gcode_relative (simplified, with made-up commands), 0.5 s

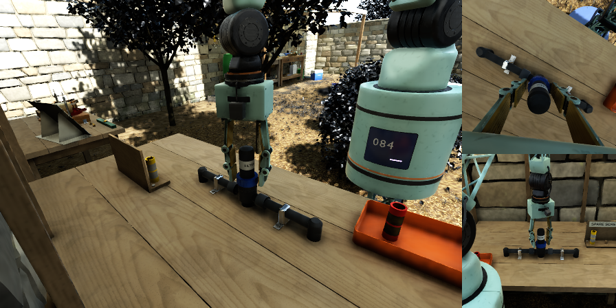R 529 -244 98, 0 0 -100, -36 93 0, 71. Camera 944 116 411, -64 -65 -42, -69 72 -5

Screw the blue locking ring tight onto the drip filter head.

G91 G1 X0.4 Y-0.1 Z-0.2 A0.0 B0.0 C44.6 S70.9
